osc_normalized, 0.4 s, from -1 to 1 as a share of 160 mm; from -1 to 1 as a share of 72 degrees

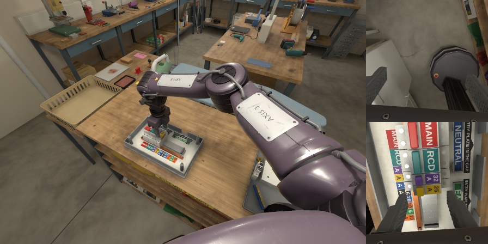R 611 -95 986, 0 0 -100, 65 -76 0, 54. L 367 432 1219, 0 0 -100, 22 -98 0, 110. Base. Head -21 49. Camera 130 -25 1593, 61 -23 -75, -35 -94 0

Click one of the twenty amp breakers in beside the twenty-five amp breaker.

[-0.008, -0.011, 0.001, 0.000, 0.000, 0.000, 0.02, -0.004, -0.015, 0.006, 0.000, 0.000, 0.000, -1.00, 0.053, 0.145, -0.046, 0.000, 0.000]
